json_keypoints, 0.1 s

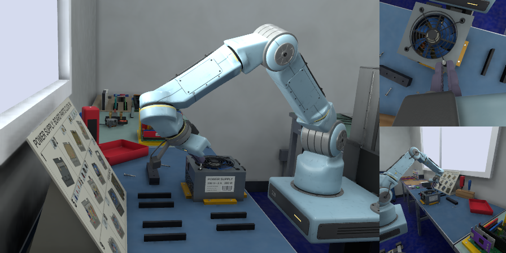R 494 131 120, -60 -34 -72, -50 87 1, 8. Base. Camera 693 1067 411, -18 -96 -21, -98 17 6
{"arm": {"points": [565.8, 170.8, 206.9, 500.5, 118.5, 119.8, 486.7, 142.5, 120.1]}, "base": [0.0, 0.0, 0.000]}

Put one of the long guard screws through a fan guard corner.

{"arm": {"points": [565.8, 170.8, 199.9, 499.9, 119.5, 112.8, 487.2, 141.5, 113.1]}, "base": [0.0, 0.2, 0.000]}
